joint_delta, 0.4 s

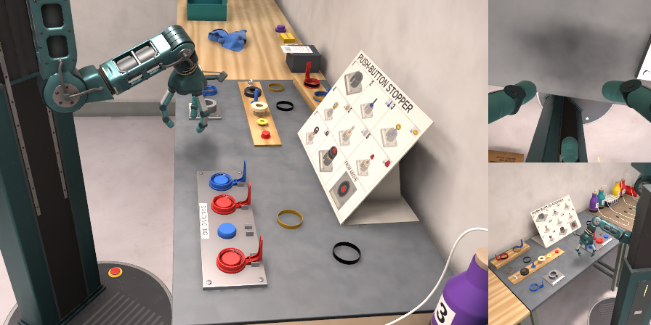R joints -58 -9 120 29 -84 136, 187 270 900, 0 0 -100, 29 -96 0, 74, tips 0 -46 152, 39 22 152, -39 22 152. Torso joints 774. Base. Camera 843 -616 1486, -40 74 -54, 86 50 5

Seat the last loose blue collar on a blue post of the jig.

R502499501501500498501t500500500i500500500m500500500 B435493627
